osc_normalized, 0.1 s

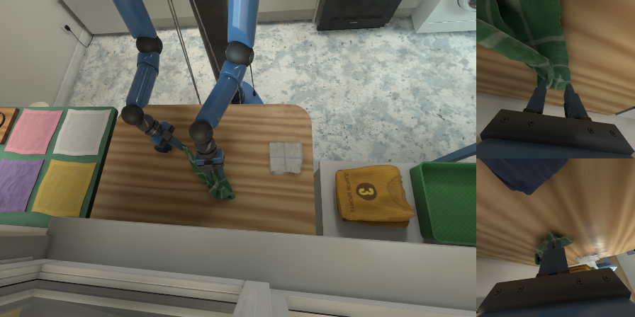R 505 -88 218, 22 54 -81, -93 37 -1, 2. L 622 78 224, 41 7 -91, -13 99 2, 36. Base. Camera 812 276 1028, -31 -14 -94, -8 99 -12

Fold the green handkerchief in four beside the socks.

[0.000, 0.000, 0.000, 0.000, 0.000, 0.000, 0.90, -0.034, -0.002, 0.001, 0.006, 0.015, -0.100, 0.24, 0.000, 0.000, 0.000]
